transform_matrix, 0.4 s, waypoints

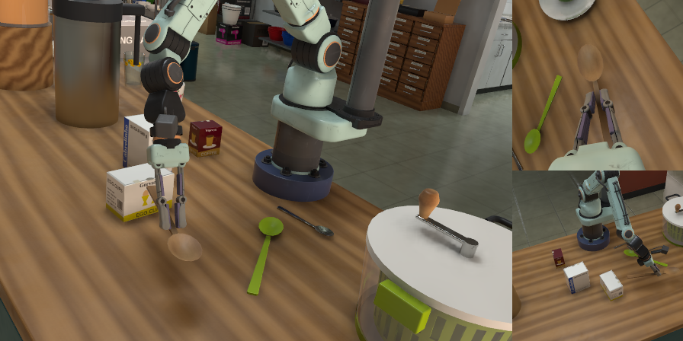R 391 142 95, 14 48 -87, 96 -27 0, 9. Camera 736 658 464, -63 -66 -41, -76 64 14
matrix: 0.230 0.964 0.137 0.391 0.836 -0.268 0.480 0.142 0.499 0.004 -0.867 0.095; gripper: 0.009

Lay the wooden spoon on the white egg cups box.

matrix: 0.514 0.804 0.299 0.382 0.698 -0.595 0.399 0.111 0.499 0.004 -0.867 0.136; gripper: 0.000
